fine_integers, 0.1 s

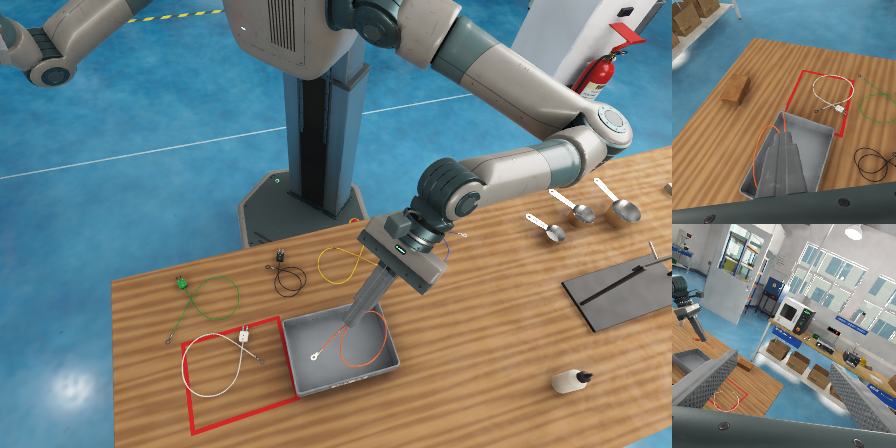R 627 -106 473, 40 91 -13, 89 -34 32, 128. L 530 459 171, 65 -15 -74, -22 -98 0, 0. Camera 734 506 780, -48 -23 -85, -52 85 6
62721,-10557,47294,-14942,-13729,-16257,12800,52962,45853,17056,28421,-3132,10867,0

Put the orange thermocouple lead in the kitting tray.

62702,-10556,47299,-14930,-13723,-16270,12800,52599,45377,14513,27879,-4547,10723,0
